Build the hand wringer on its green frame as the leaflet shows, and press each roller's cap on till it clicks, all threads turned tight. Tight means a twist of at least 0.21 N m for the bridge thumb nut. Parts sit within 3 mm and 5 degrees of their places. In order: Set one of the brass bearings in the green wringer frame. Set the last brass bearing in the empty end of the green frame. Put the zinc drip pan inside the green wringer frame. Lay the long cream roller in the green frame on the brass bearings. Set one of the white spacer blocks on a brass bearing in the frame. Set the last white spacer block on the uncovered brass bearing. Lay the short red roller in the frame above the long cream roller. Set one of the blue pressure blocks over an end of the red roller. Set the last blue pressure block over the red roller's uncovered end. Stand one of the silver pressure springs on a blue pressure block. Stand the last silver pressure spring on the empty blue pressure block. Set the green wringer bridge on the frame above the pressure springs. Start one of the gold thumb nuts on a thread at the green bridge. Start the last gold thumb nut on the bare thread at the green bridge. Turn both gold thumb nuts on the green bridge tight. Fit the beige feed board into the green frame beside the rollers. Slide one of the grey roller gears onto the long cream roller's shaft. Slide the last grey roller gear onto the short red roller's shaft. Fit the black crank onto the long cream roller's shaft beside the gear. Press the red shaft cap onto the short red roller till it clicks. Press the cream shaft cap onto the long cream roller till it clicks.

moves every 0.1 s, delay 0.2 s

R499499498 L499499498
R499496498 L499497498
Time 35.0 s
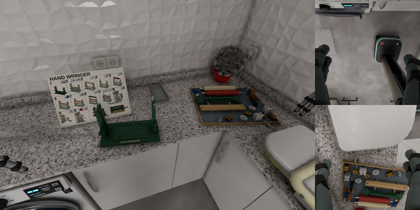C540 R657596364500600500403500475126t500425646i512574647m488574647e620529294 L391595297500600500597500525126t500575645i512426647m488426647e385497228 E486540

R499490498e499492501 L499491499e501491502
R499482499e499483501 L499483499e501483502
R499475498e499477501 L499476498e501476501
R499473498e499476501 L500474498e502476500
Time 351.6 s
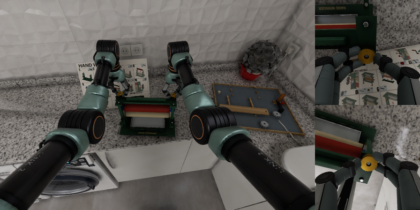C548 R520631386500600499595500530018t500482645i512516646m488519646e538584308 L453630389500600500401500511018t500518645i512480646m488486646e448588310 E500549

hold
hold
R502499497500500500500 L501498498500500500500
hold
hold
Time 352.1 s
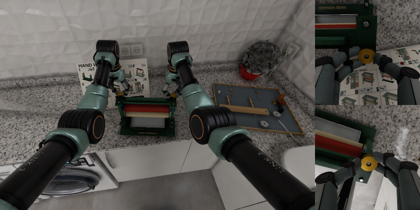C548 R520631386500600499595500532018t500482644i512516646m488519646e538584309 L453631389500600500401500510018t500518645i512480646m488486645e448588310 E500549

hold
Rt500518493i500488496m500486495 Lt500483493i500517494m500508497
Rt500505498i500496499m500496499 Lt500495498i500505499m500502499
Rt500499500i500501500m500501500 Lt500501500i500499500m500499500
Rt500498500i500502500m500502500 Lt500502500i500498500m500498500
R501499497t500497500i500504500m500503500 Lt500503500i500497500m500497500
Rt500496500i500506500m500504500 L501499497t500504500i500496500m500495500
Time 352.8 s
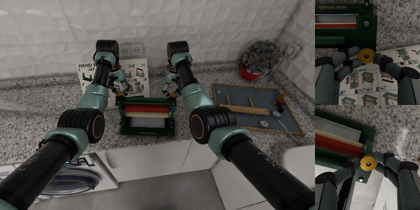C548 R520631386500600499595500532023t500479645i512518646m488521647e538583309 L453630389500600500401500510022t500520645i512478647m488484646e448588310 E500549

Rt500495500i500508500m500504500 Lt500505500i500496500m500491500
Ri500507500 Li500499500
Ri500503500 Lm500495501
hold
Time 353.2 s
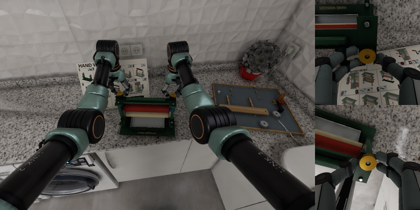C548 R520631386500600499595500531033t500475645i512524646m488524647e537584309 L453630389500600500401500510032t500525645i512474647m488477646e448588310 E500549

hold
hold
R501489498501502500500t500494500i500505500m500506500 L501490497499502501500
R504478500t500487500i500513500m500513500 L500480497501501501500
R514469506504497502500 L496471502508497500500
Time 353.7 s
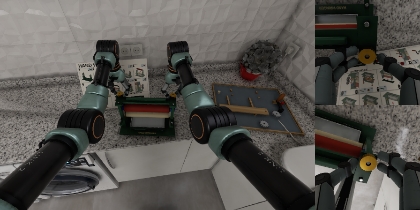C548 R520629386500600499595500531036t500473645i512526646m488526647e537583309 L453630389500600500401500511034t500526645i512475647m488475647e448587311 E500549

R526470511506491502500 L491468506516492499500
R540486510506485502500 L485469509523489498500
R550506507504481502500i500501500 L482473507528487497500
R552521500502481501500 L481479498528486497500
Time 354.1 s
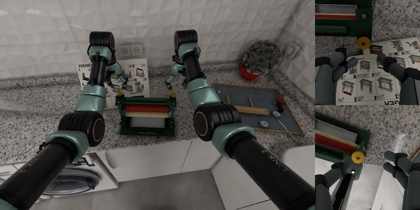C548 R532620391497600507590500544059t500461645i512538646m488537647e543583311 L448616393500597525400500500034t500526645i512475647m488475647e447593308 E500549

R549526496501481500500 L481482489527486497500
R545529491500482500500 L481487478525487497500
R546532487499482499500 L481491466525487496500
R546533483498481499500 L484495457522489495500
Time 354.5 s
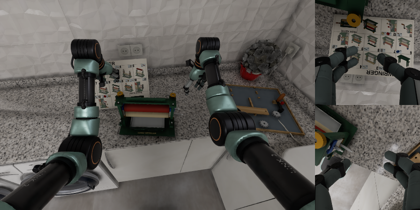C548 R550630390495600506577500564059t500461645i512538646m488537647e555591308 L441610390497583556402507483034t500526645i512475647m488475647e442610294 E500549

R548535479498480499500 L487498450519491495500
R548535477498480499500 L492499456514493496500
R547534475497481499500 L496499468509495498500
R547533474497481499500 L498499483505498499500
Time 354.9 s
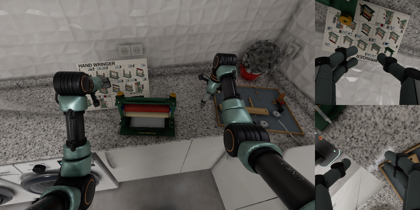C548 R572646382495600501553501585059t500461645i512538646m488537647e568600303 L435608371492564576406521473034t500526645i512475647m488475647e439626272 E500549

R546532472497481499500
R546531469496480499500 L499501499
R543528469496480499500
R536522473497484499500
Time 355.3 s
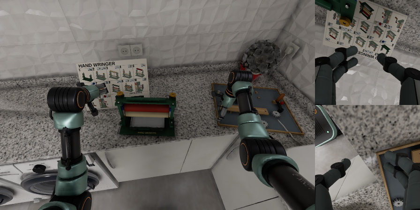C548 R589658371496600496531505595059t500461645i512538646m488537647e579607295 L435609369492562578406522473034t500526645i512475647m488475647e437628266 E500549

R524514480499489499500 L500498498
R513507489499494499500
hold
R500499499
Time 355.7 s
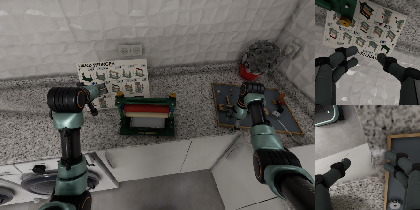C548 R600666363498600492514508599059t500461645i512538646m488537647e586609289 L435608369492562578406522473034t500526645i512475647m488475647e437628267 E500549

hold
hold
hold
hold
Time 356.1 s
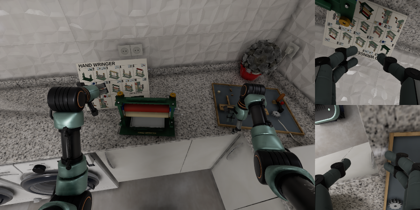C548 R600666363499600492514508599059t500461645i512538646m488537647e586609289 L435609369492562578406522473034t500526645i512475647m488475647e438628266 E500549

R499498499
hold
hold
hold
hold
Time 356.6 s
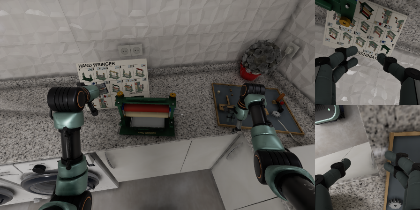C548 R600666363499600492514508599059t500461645i512538646m488537647e586609289 L435609369492562578406522473034t500526645i512475647m488475647e438628266 E500549

B503497500
B510491500
B521482501
B531473501
B540465501
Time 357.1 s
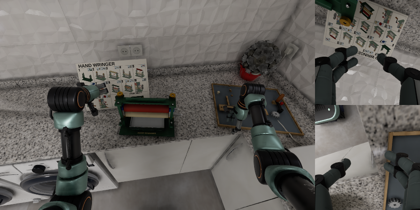C548 R601665364499600492514508599059t500461645i512538646m488537647e588609292 L435608369492562578406522473034t500526645i512475647m488475647e440628269 E500549

B545461500
B549458500
B549457501
B546460501
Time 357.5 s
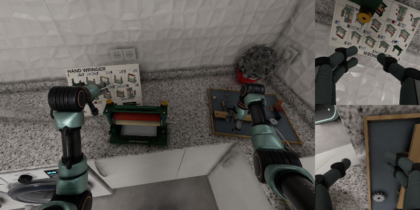C548 R600666363499600492514508599059t500461645i512538646m488537647e588609292 L435609369492562578406522473034t500526645i512475647m488475647e440628269 E500549

B542464501
B534470501
B526477501
B515486500
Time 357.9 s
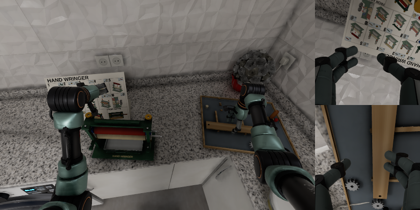C548 R600666362499600492514508599059t500461645i512538646m488537647e585609288 L435609368492562578406521473034t500526645i512475647m488475647e437628265 E500549

hold
R496496496
hold
hold
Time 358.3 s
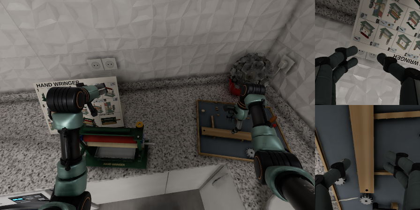C549 R599666362498600492514508599059t500461645i512538646m488537647e584610287 L434609368492562578406521473034t500526645i512475647m488475647e436628264 E500549

hold
hold
hold
hold
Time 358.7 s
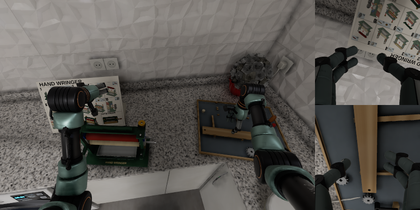C548 R600666363499600492514508599059t500461645i512538646m488537647e586609290 L435609369492562578406522473034t500526645i512475647m488475647e438628267 E500549

hold
hold
R500508496
R502519495
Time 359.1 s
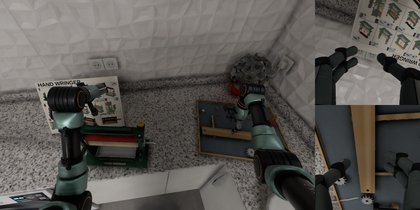C548 R600666363499600492514508599059t500461645i512538646m488537647e586609289 L435608369492562578406522473034t500526645i512475647m488475647e438628266 E500549

R503526493500501500500
R502527494
R500523495
R499517496
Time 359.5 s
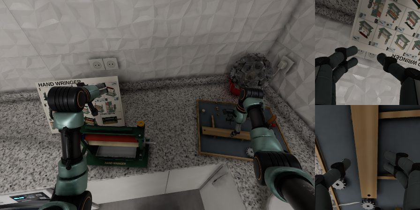C548 R601676361499600492515508599059t500461645i512538646m488537647e585611288 L435609369492562578406522473034t500526645i512475647m488475647e438628266 E500549

R499510497
hold
hold
hold
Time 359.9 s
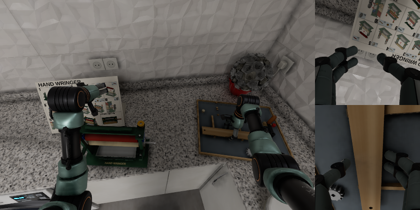C548 R601681360499600492515508599059t500461645i512538646m488537647e585611288 L435609369492562578406522473034t500526645i512475647m488475647e438628266 E500549

hold
Rt500504500i500496500m500496500
Rt500512500i500488500m500488500
Rt500505500i500496500m500496500
Rt500506499i500495499m500495499
Rt500511497i500492498m500492498
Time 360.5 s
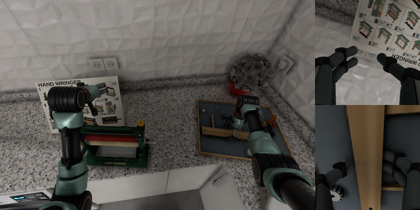C548 R601681360499600492515508599047t500468645i512532646m488532647e585611288 L435609369492562578406522473034t500526645i512475647m488475647e438628266 E500549

Rt500520494i500485496m500485496
R500497499i500485497m500485497
R500488499t500520494i500483496m500482496
R499478499501499500500t500520494
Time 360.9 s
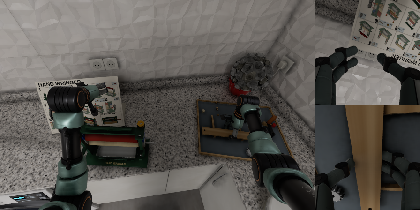C548 R601681360499600492515508599043t500470644i512530646m488530646e585611288 L435609369492562578406522473034t500526645i512475647m488475647e438628266 E500549

R497467501501495499500
R493460503502488499500
R485461509504474498500
R477468513506462497500
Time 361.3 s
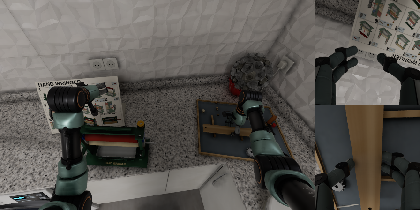C548 R600668361500600494506506600042t500470644i512530646m488530646e585612286 L435608369492562578406522473034t500526645i512475647m488475647e438628266 E500549

R473471515507455495500
R472471515507453494500
R473470513506453493500
R474468511506453492500
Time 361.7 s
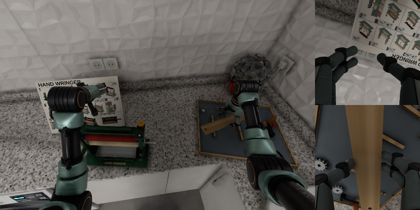C548 R589655369507599507442498581042t500470644i512530646m488530646e579614286 L435609369492562578406522473034t500526645i512475647m488475647e438628266 E500549

R475467509505454490500
R475465507505454489500
R476464505505454487500
R477462503505454486500
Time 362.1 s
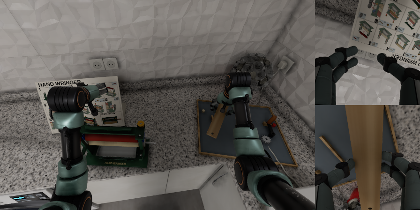C548 R580643373512597520407504536042t500470644i512530646m488530646e571615287 L435609369492562578406522473034t500526645i512475647m488475647e438628266 E500549

R478461501505455484500
R480460498505456482500
R482460495504458481500
R484460493503460481500
